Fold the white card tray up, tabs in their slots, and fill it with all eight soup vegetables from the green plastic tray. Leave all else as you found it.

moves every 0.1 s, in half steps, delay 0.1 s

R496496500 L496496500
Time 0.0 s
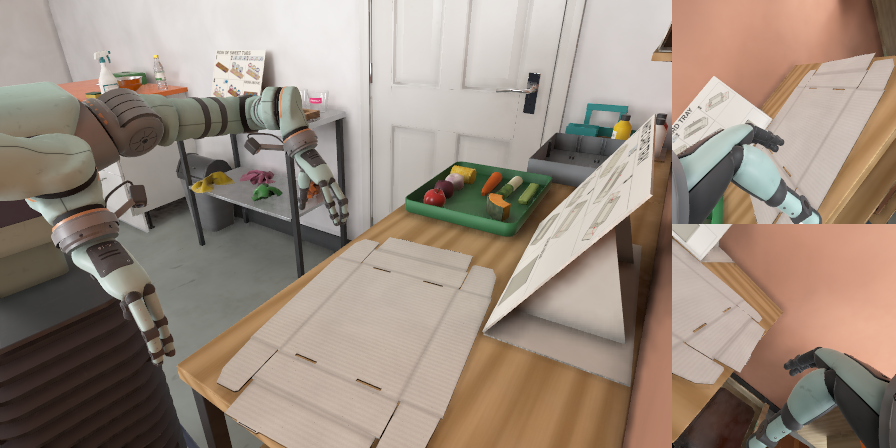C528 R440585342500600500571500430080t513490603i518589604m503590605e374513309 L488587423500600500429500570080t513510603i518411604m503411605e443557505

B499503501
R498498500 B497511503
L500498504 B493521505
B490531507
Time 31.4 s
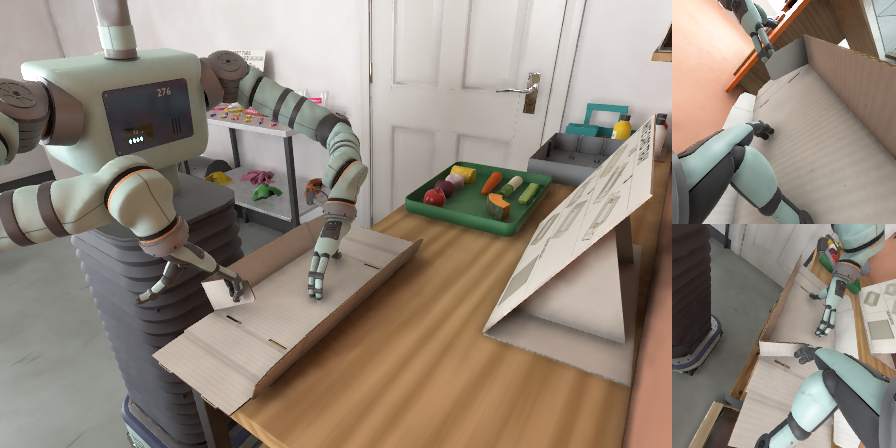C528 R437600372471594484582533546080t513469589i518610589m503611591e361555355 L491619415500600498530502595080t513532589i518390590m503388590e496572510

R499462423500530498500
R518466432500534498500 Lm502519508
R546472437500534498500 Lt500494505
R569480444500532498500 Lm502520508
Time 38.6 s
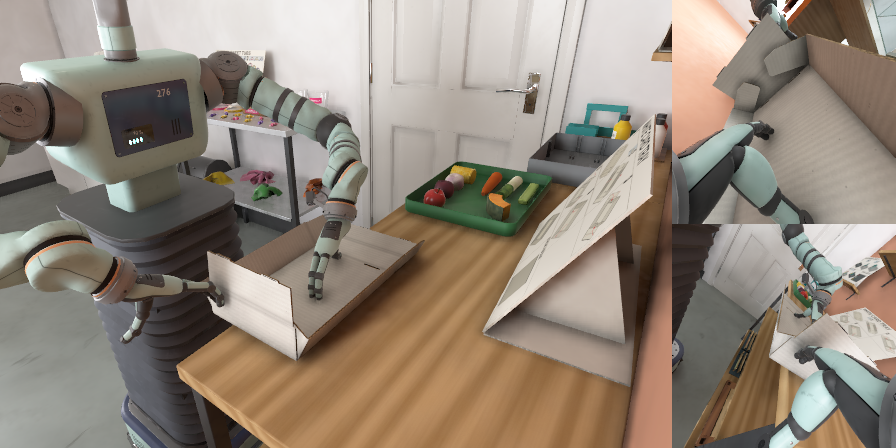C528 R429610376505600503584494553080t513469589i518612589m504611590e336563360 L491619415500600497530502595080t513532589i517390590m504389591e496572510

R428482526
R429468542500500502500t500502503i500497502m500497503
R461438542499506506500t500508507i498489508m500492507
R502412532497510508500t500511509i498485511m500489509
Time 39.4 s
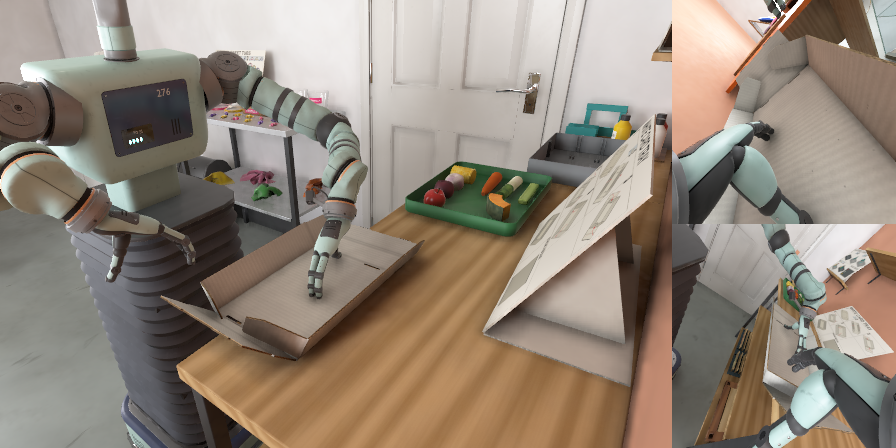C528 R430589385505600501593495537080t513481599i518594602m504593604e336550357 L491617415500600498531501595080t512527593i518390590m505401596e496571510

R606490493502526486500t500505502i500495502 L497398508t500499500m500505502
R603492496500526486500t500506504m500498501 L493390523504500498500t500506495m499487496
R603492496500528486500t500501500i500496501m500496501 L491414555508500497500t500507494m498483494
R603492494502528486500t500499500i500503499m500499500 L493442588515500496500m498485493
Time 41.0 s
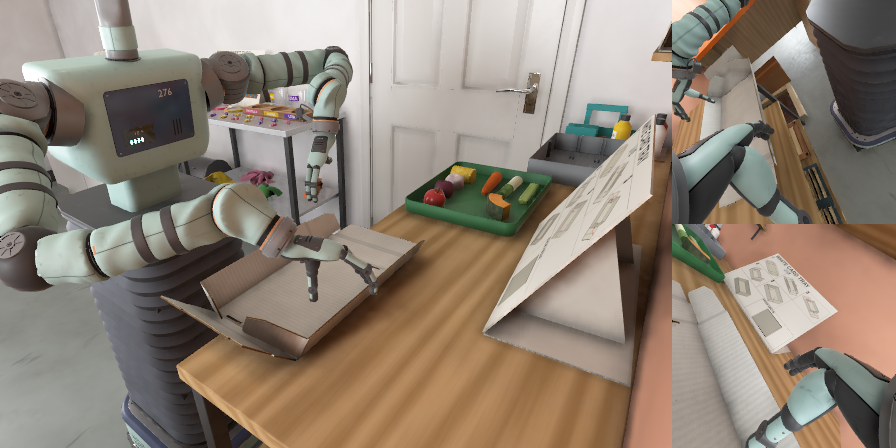C528 R498600379531595494593469481080t513490603i518589604m504590605e390576372 L487596482511594532529466589080t512531589i517390590m504389591e496537560

hold
hold
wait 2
R494498499
R494496499 L496498500
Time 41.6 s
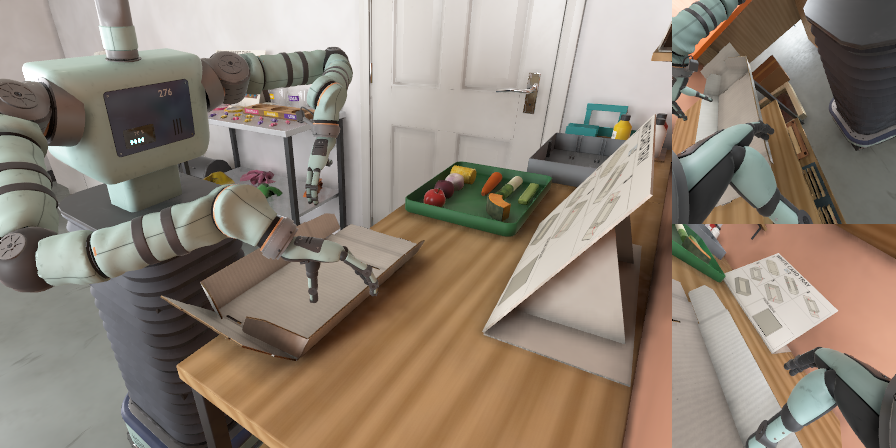C528 R498601379531595494593469481080t513490603i518589604m504590605e390576372 L487596482511594532529466589080t512531589i517390590m504389591e496537560

hold
hold
hold
R496530503 L496536502
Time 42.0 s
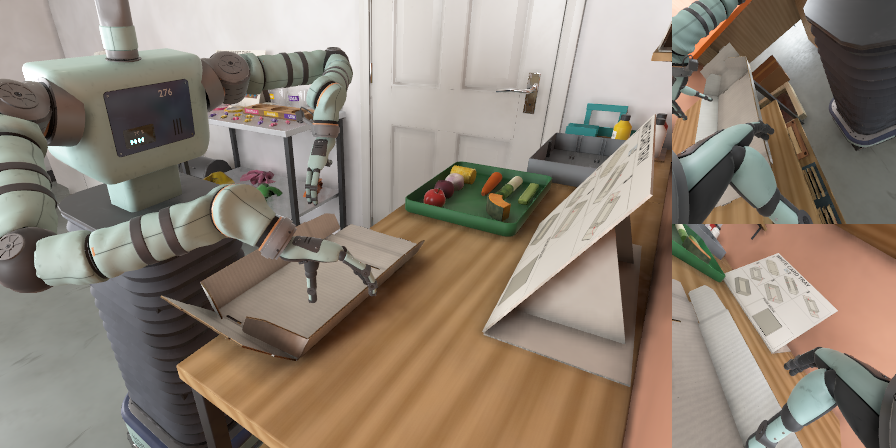C528 R497601379531595494593469481080t513490603i518589604m504590605e390576372 L487596482511594532529466589080t512531589i517390590m504389591e496537560

R495560505 L498570502
R498560504 L520560488
R498544500 L544530469
R498524500 L554500456
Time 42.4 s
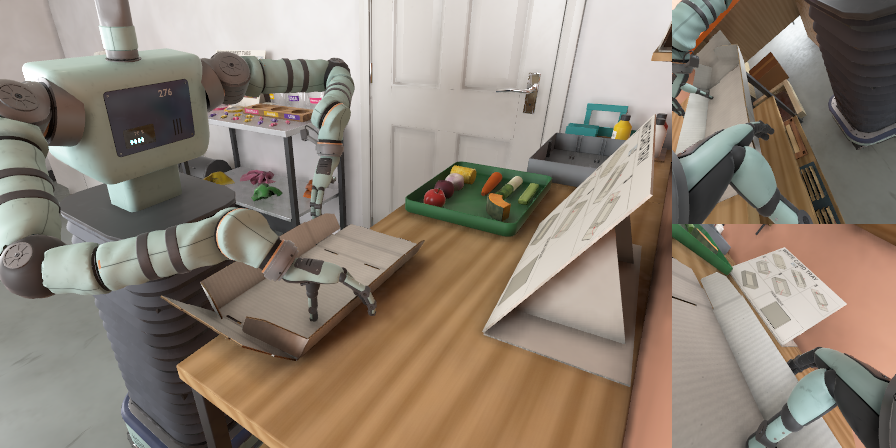C528 R497611380531595494593468481080t512489603i518589604m504590605e389581375 L492608479510594533529466589080t512531589i517390590m504389591e497546556

L553480448
L540472434
Rt502498500 L523474424m499500500
R497518496t503498500 L501480424
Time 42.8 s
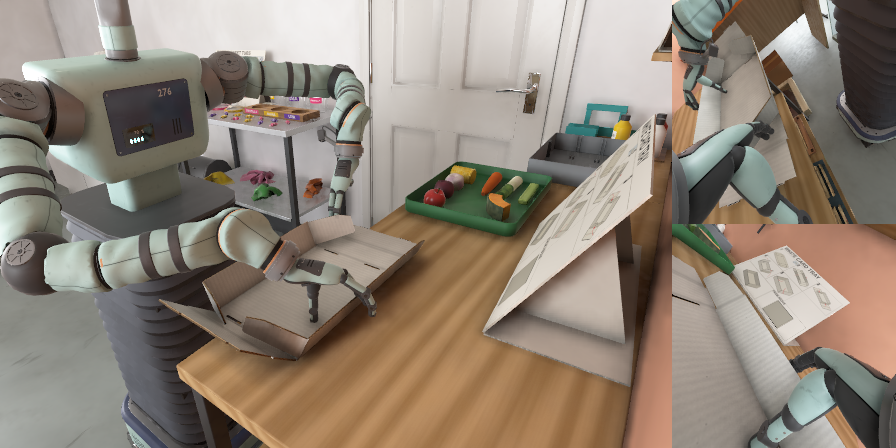C528 R497611380529596494594471481080t511490603i518589604m504590605e390580375 L501604466510594533529466589080t512531589i517390590m504389591e502548543

L483486427
L467490438
Rt503498500 L458496449m499500499
L456500463m500500499
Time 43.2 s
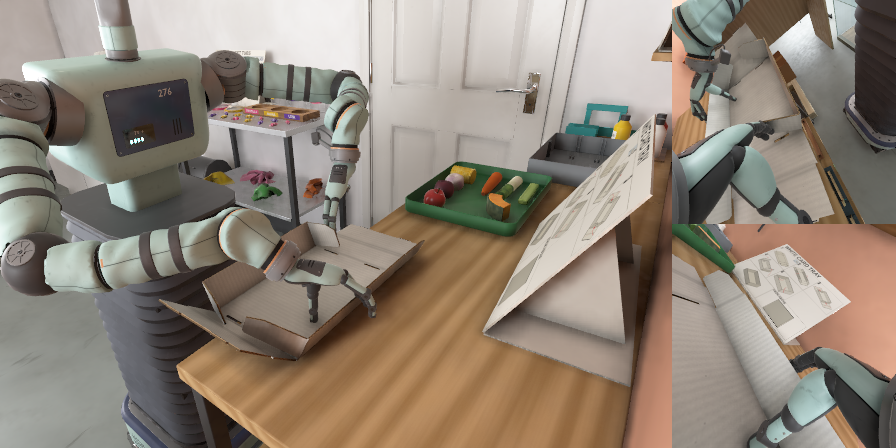C528 R497611380528596494594471481080t512490603i518589604m504590605e390580375 L495602452511594533529466589080t512531589i517391590m503390591e504550530

L461502475i501499499
Rt503497499 L475502489m501500500
L496498502
L531488524500498502500i501498499
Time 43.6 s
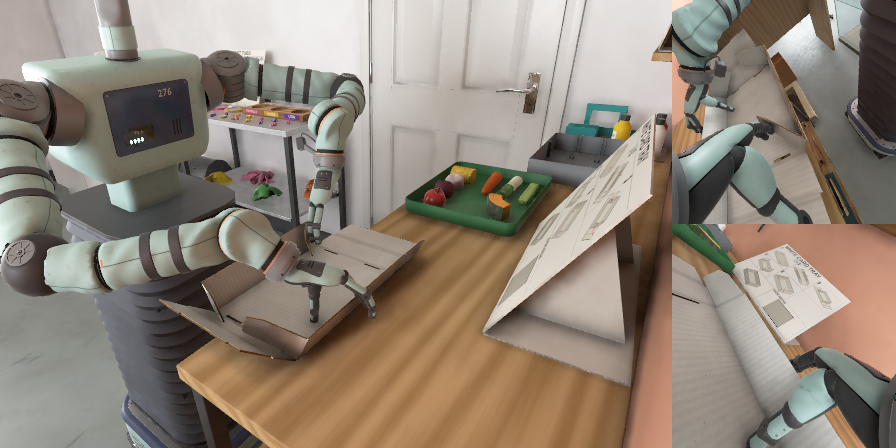C528 R497612380528596494594471481080t513490603i518589604m504590605e390580375 L490603449511594532529466589080t512531589i518390590m504390590e504551527

Rt503496499 L563476546498494502500
Rt503496499 L577466548498484500500i500499500e495480556
L578462536498474500500i500501500
L577466515496468500500
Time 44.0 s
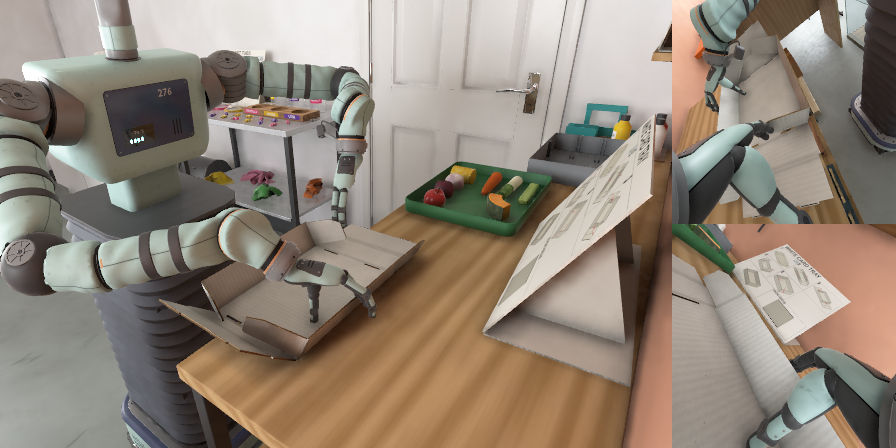C528 R497611380529596494594471481080t512490603i518589604m504590605e390580375 L506597458506595532519468593080t512531589i518389589m504390590e503546538

L573470493496466500500i500501500
Rt504496499 L573476462498468500500
Rt504495498 L572482440498470500500
L569486428498470498500
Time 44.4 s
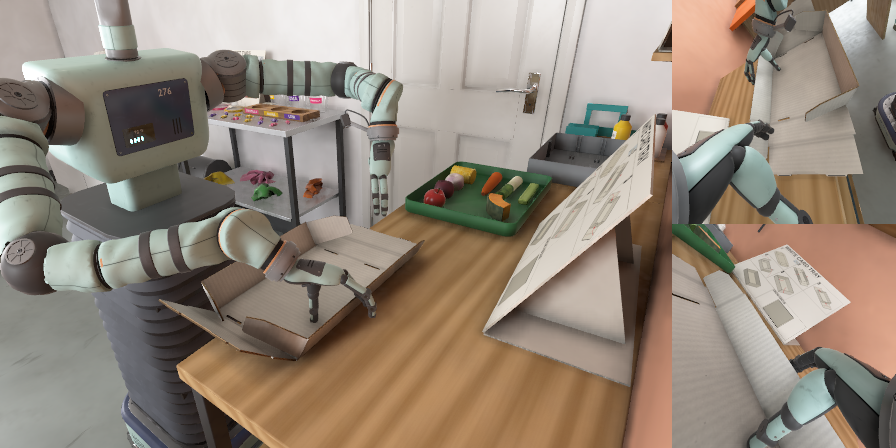C528 R497611380529596494594471481080t512490603i518589604m504590605e390580375 L522592452497595530495470595080t512531589i518390589m504390590e504544531

L565490425498470498500
L561508429498474498500
L554530438500478496500
Rt504495498 L531560461500486496500
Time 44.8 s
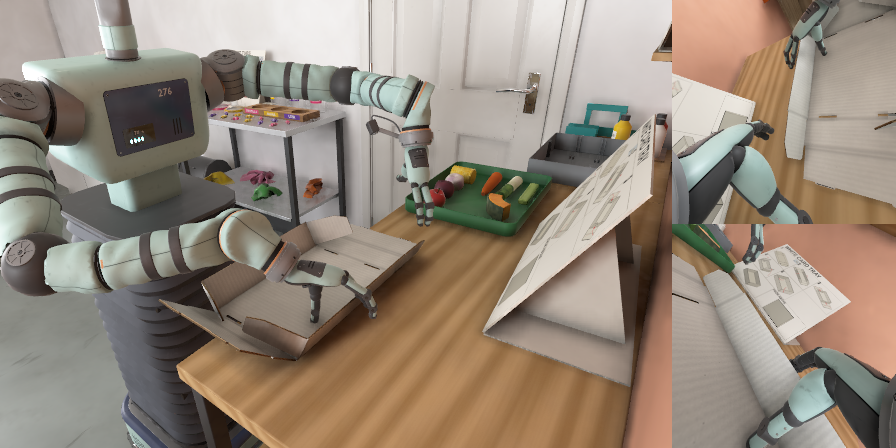C528 R497612380529596494594471481080t513490603i518589604m504590605e390580375 L536594438491595529476470592080t512531589i518390589m504390590e504546512

L506580487498494498500
L469570520498498498500
L438542549
Rt504494497 L433508554500504498500
